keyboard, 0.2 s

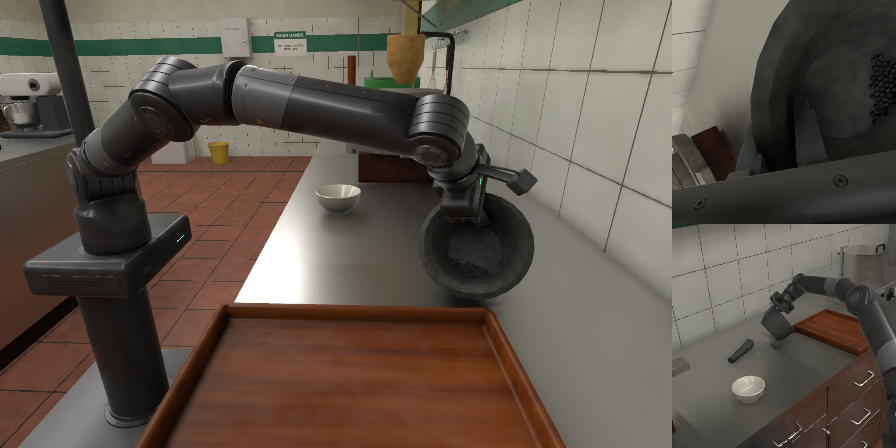R 243 233 614, 52 69 50, -30 70 -65, 17. Camera 1219, -1 37 93, 100 2 0

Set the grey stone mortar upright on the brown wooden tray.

> a3 r5 s6 i3 l1 x16
